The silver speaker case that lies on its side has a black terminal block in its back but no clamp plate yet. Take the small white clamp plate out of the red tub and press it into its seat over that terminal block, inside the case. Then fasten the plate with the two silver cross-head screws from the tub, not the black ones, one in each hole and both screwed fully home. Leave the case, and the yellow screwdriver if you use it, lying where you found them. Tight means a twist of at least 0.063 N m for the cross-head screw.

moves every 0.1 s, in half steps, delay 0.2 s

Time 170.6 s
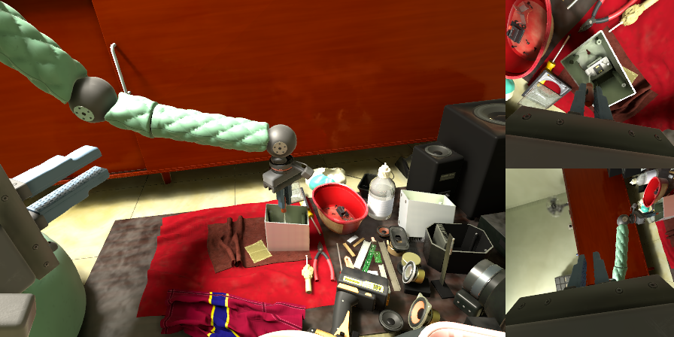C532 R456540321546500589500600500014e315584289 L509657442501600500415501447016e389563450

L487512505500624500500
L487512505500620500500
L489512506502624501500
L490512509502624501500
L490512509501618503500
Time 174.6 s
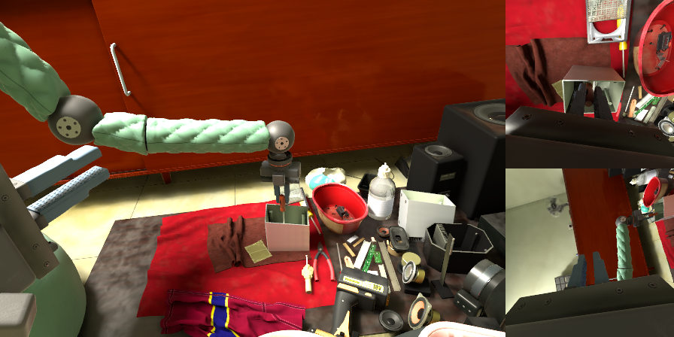C532 R456540321546500589500600500014e314584289 L507655444500600499599500488016e387567427

L494498498502382501500
L494496498500384500500
L497496497500406500500
L499496497502430501500
L499496497502462501500
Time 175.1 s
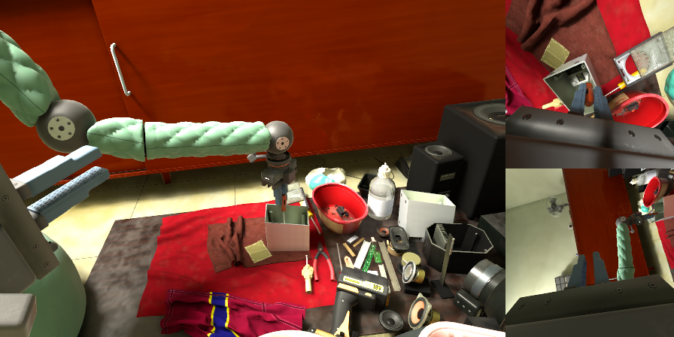C532 R456540321546500589500600500014e314584289 L506655444500600499558501581016e390565413

hold
L499498502
hold
hold
hold
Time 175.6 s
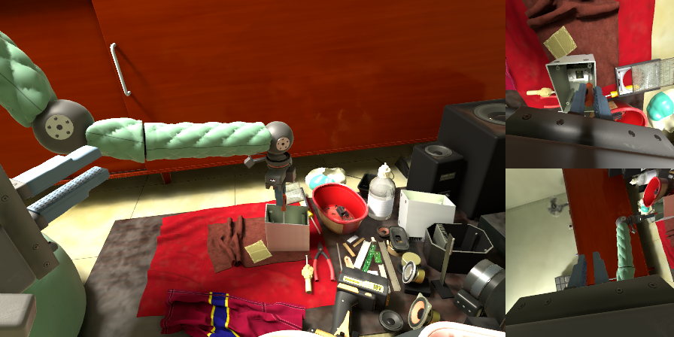C532 R456540321546500589500600500014e314584289 L506655444499600500537500593016e391563409

L499500502498500495500
L499504502497500492500
L497506501
L498504499499500497500
L498504499
L500502500
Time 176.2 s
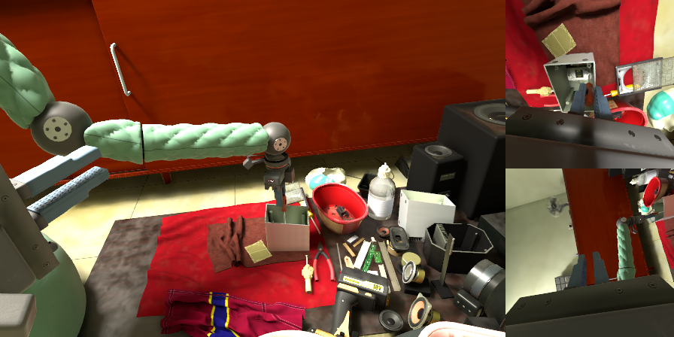C532 R456540321546500589500600500014e314584289 L506656444503600499537500593016e389564408

L499502502
L497504501
L498508499
L497512501500504500500
L497512501500524500500
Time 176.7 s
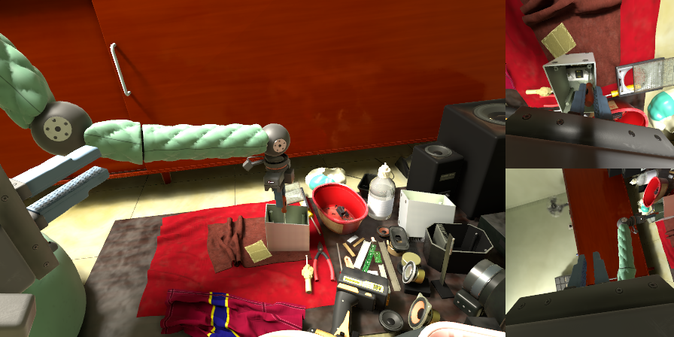C532 R456540321546500589500600500014e314584289 L506657444504600498537500593016e389564409

L497512503500548500500
L498512504500576500500
L500512504500598500500
L500512504500612500500
L501512503500612500500
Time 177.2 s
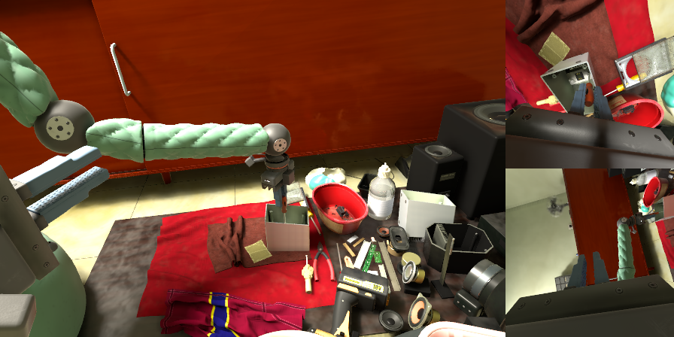C532 R456540321546500589500600500014e314584289 L507657444503600498565500576016e389565413

L501512503500612500500
L502512501500610500500
L503512499500612500500
L503512499500614500500
L501512498501612498500
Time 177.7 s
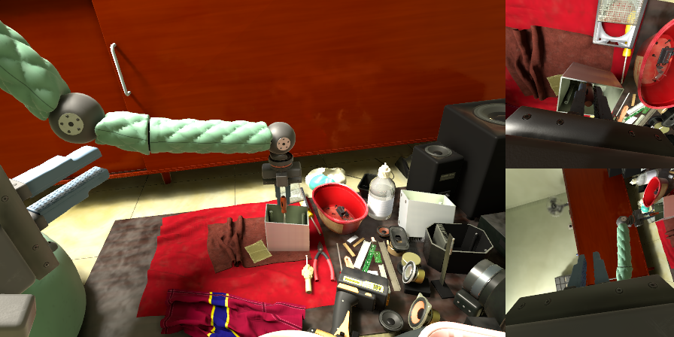C532 R456540321546500589500600500014e315584289 L508657445499600496599500485016e390565426

L500512496501614498500
L498512495501614498500
L498512495501610498500
L495512496501610498500
L493512495501612498500
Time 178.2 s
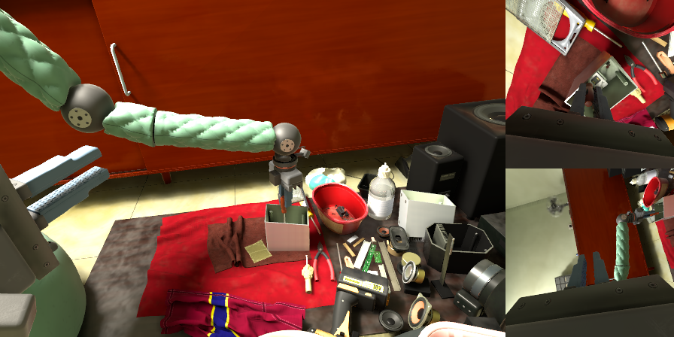C532 R456540321546500589500600500014e315584289 L510657444496600498536500407016e392563436

L493512495501614498500
L493512497500612500500
L490512498501612498500
L490512498501612498500
L489512500501616498500
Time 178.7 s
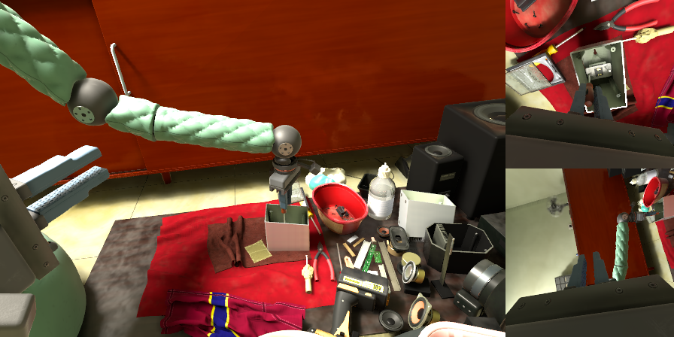C532 R456540321546500589500600500014e315584289 L509657442496600502440499420016e392562444

L489512500501616498500
L488512502499612497500
L489512504501612498500
L491512507499614497500
L491512507499616497500
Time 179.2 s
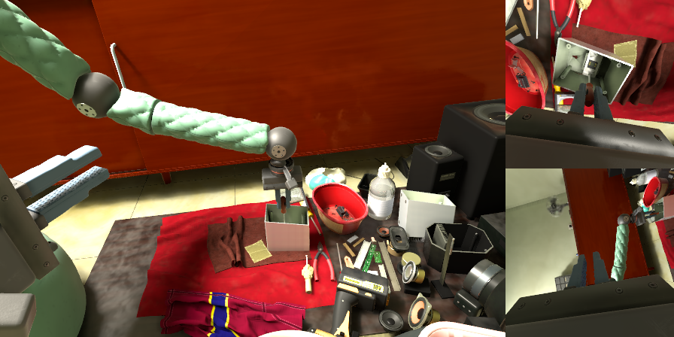C532 R456540321546500589500600500014e315584289 L507657441500600504400499509016e390561455

L492512508499612497500
L495512507501610498500
L495512507498590499500
L496512505498566499500
L497512503499538497500
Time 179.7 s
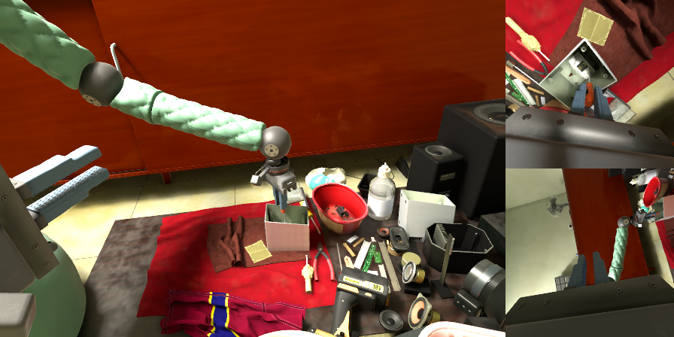C532 R456540321546500589500600500014e315584289 L506657442503600502456499590016e390557467

hold
hold
L497504501
L497498501
L497492501
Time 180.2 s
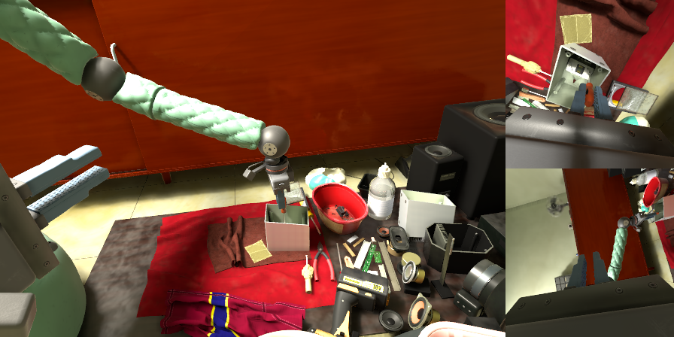C532 R456540321546500589500600500014e315584289 L506657443503600501486500599016e390555470

L500486500500496500500
L501484498500478500500
L502488496500454500500
L500494496500424500500
L502496494502400501500
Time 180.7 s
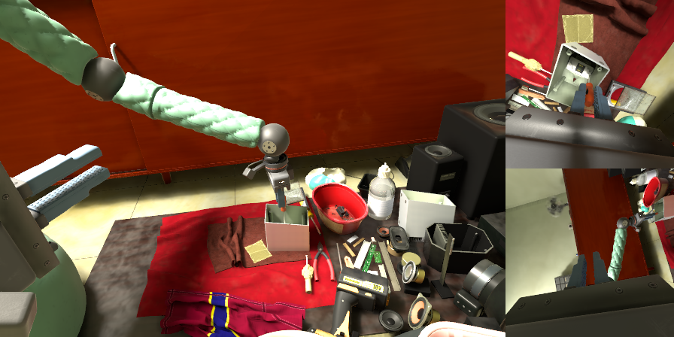C532 R456540321546501589500600499014e314584289 L506655443504600501479500598016e389556471

L503498493502392501500
L505496493500390500500
L506498496500388500500
L507498499502388501500
L507498499503390499500
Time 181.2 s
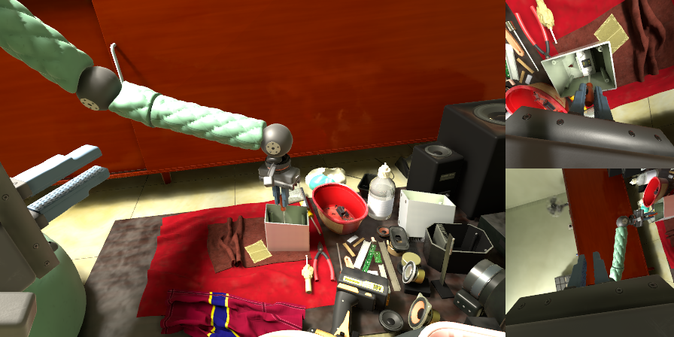C532 R456540321546501589500600499014e314584289 L507655441502600503412500547016e388560462

L506496501501392498500
L506498502500390500500
L505496504500390500500
L503496503500388500500
L502498505500388500500
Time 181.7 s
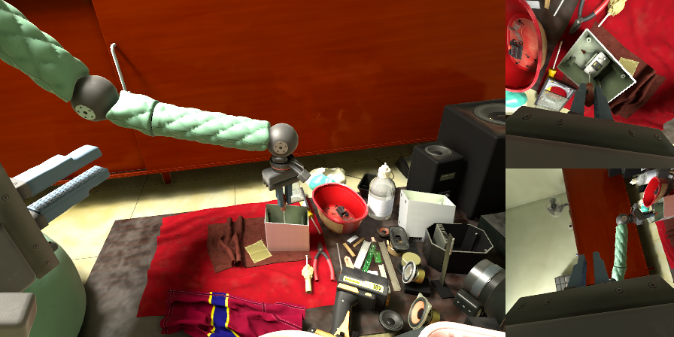C532 R456540321546501589500600500014e314584289 L509655442498600503414500449016e390562450

L502498505502388501500e512500451
L501496507502388501500
L499496506500392500500
L499496508501390498500
L497498507502388501500
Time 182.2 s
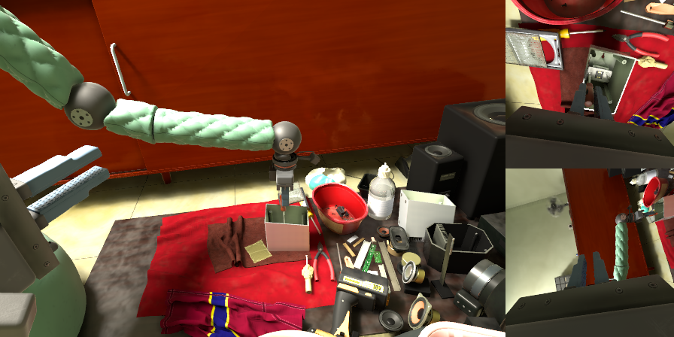C532 R456540321546500589500600500014e314584289 L509655443496600500500500400016e391564439

L496498505502388501500
L494496504500388500500
L492496503501390498500
L493496501501390498500
L493498501500390500500
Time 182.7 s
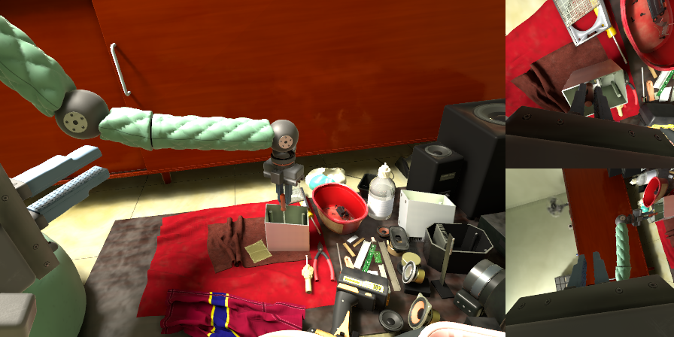C532 R456540321546500589500600500014e314584289 L509655445498600497586500448016e390565429

L492498499500388500500
L493496497502388501500
L493498497502390501500
L495496496500392500500
L495498496500410500500
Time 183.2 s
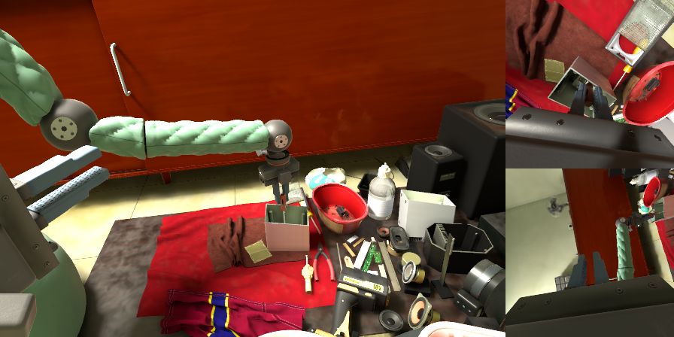C532 R456540321546500589500600500014e314584289 L507655445502600497589500546016e388566416

L497498497502438501500
L498496499502466501500
hold
hold
hold
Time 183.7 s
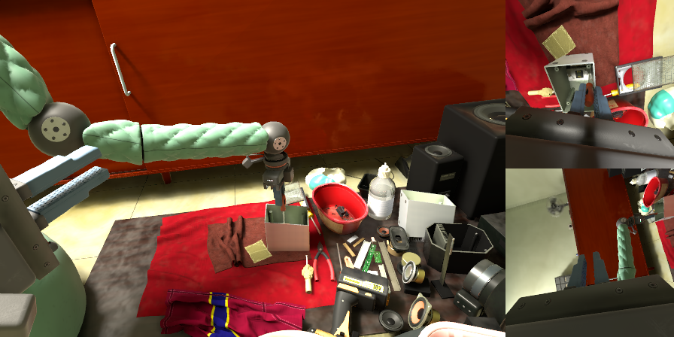C532 R456540321546500589500600500014e314584289 L506655444503600499538500592016e390564406

hold
L500498500499518497500
L499500502497540497500
L501500503498562499500
L503500503498580499500e501504553
L503502503498588499500
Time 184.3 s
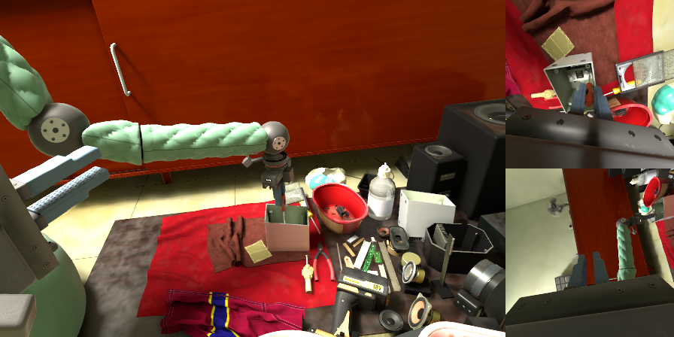C532 R456540321546500589500600500014e314584289 L506655444504600498550500587016e389565407

L500504504498588499500
L502500501500572500500
L502498501500550500500
L502500501500528500500
hold
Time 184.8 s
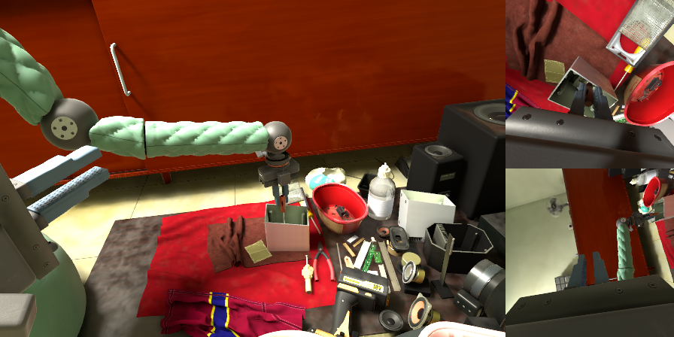C532 R456540321546500589500600500014e314584289 L507656445501600496595500531016e388566419

L500500500
L500502500
L500504500
L499504502
L497506501
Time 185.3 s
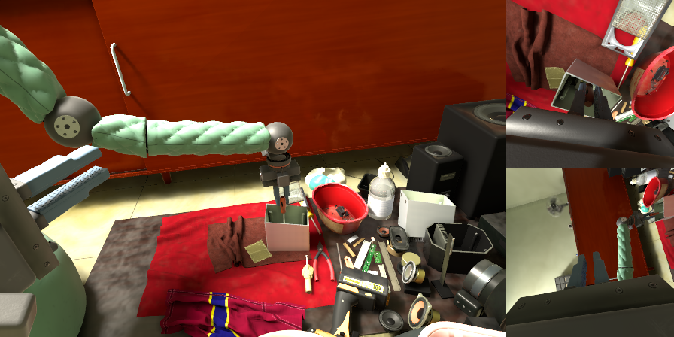C532 R456540321546500589500600500014e314584289 L507657445501600496598500519016e389566420

L498510499498504499500
L500510500500524500500
L500510500500550500500
L503510499500580500500
L503510497500604500500
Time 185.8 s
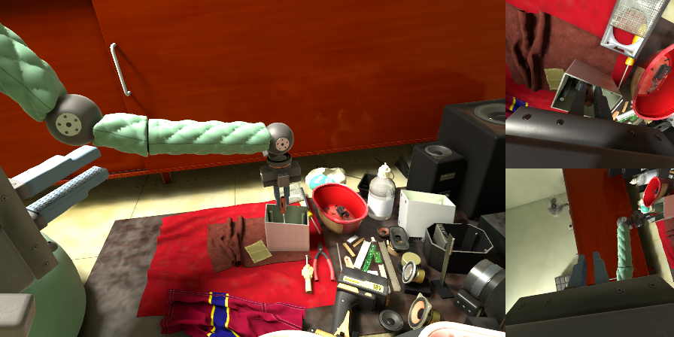C532 R456540321546500589500600500014e314584289 L507658445500600495599500512016e390565422

L503510497500616500500
L502510494498620499500
L501510494498618499500
L499510493499620497500
L497510492498618499500
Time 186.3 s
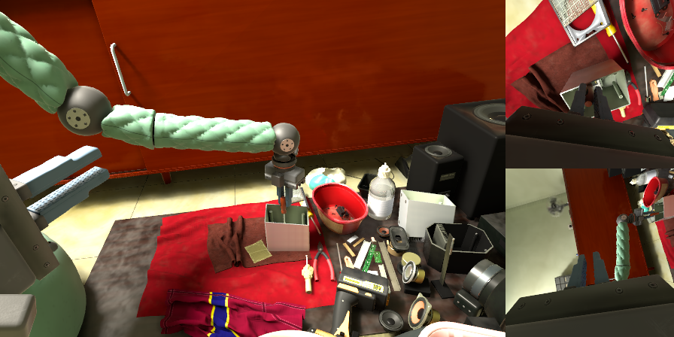C532 R456540321546500589500600500014e314584289 L509658444496600497571501429016e393563431

L495510491500618500500
L494510493500618500500
L492510494500618500500
L492510494498618499500
L489510495500618500500
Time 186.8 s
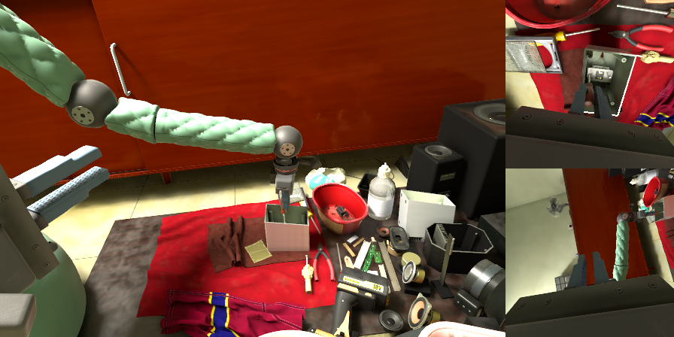C532 R456540321546500589500600500014e314584289 L510658442495600502470501405016e393562440

L488510497500620500500
L487510499500618500500
L488510502500620500500
L488510502500618500500
L489510504500618500500
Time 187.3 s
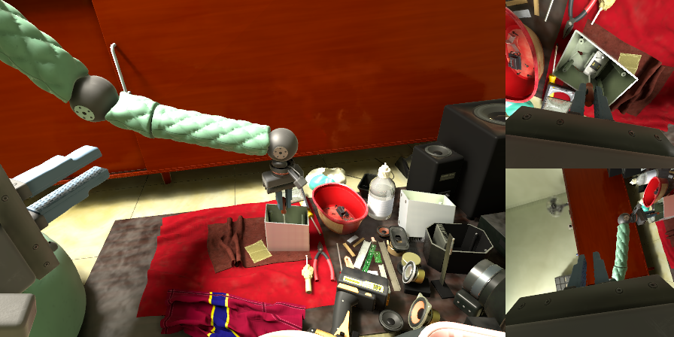C532 R456540321546500589500600500014e314584289 L508658441499600505402500482016e390562451

L489510506500620500500
L491510507500618500500
L492510508500614500500
L495510507500594500500
L496510505500568500500
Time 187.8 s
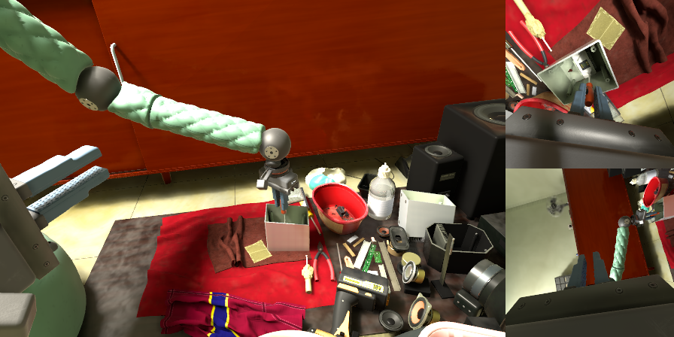C532 R456540321546500589500600500014e314584289 L506658442504600503438500579016e388559464

L497510503500538500500
L496510500500514500500
L496510500
hold
hold
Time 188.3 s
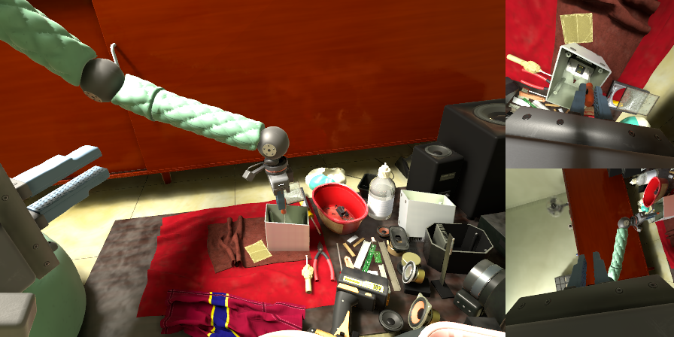C532 R456540321546500589500600500014e314584289 L506658443505600500486500599016e389556470

L497504501
L498498499
L498490499
L498484499500496500500
L501482498500478500500
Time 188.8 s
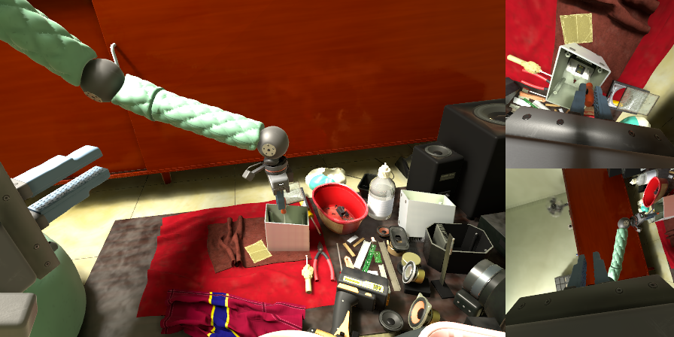C532 R456540321546501589500600499014e314584289 L506658443505600500486500599016e389556470

L502486496500456500500
L501492494500428500500
L501496494500404500500
L503498493503396499500e500520445
L506496496503394499500e503518442
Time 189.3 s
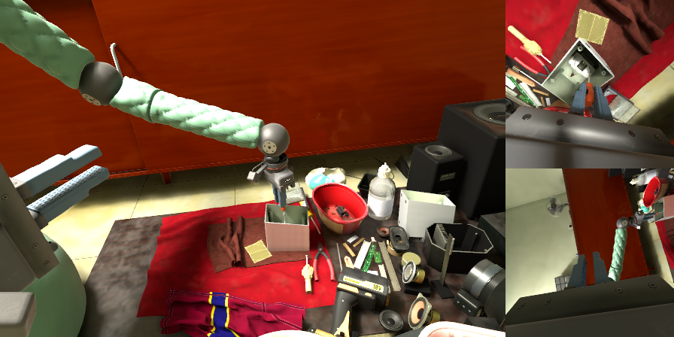C532 R456540321546501589500600499014e314584289 L506655442504600502447501585016e388558468

L504498495500394500500
L505498498500392500500
L506498501502392501500
L506496501502394501500
L506496501500392500500
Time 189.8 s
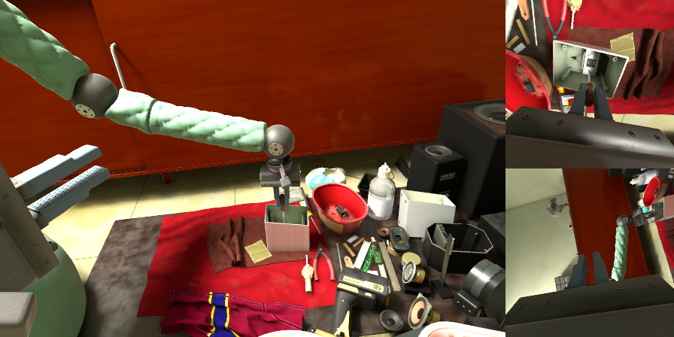C532 R456540321546501589500600499014e314584289 L507655441500600504400500503016e388562456

L506496502501392498500
L505496504500392500500
L503498503500392500500
L502496505502394501500
L500498504502398501500
